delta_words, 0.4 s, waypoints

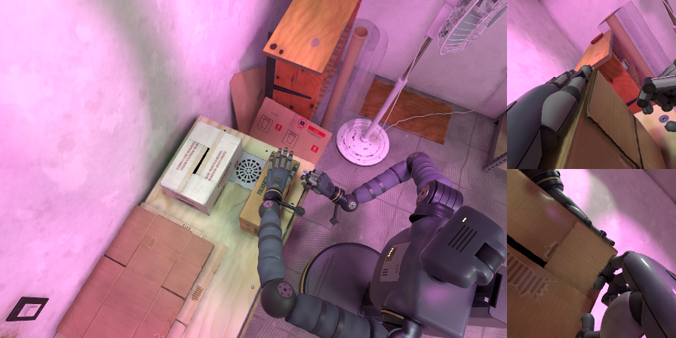R 189 1280 477, -87 26 43, -24 -97 11, 19, tips 17 23 107, 17 71 108, 6 44 75, -10 40 67, -21 39 60. L 114 1226 470, 12 89 43, -21 45 -87, 30, tips 56 -104 74, 26 -144 97, 4 -153 102, -18 -145 98, -41 -123 82. Base. Camera 2161, 0 93 38, 100 0 0

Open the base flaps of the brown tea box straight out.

R left 17 up 1 away 9 tipaway 4 tipleft 9 close 1t500500500m500500500r500500500l500500500 L left 2 down 19 tipleft 1 open 3t501503504i500500500m500500500r500501500l501500503 B500500500
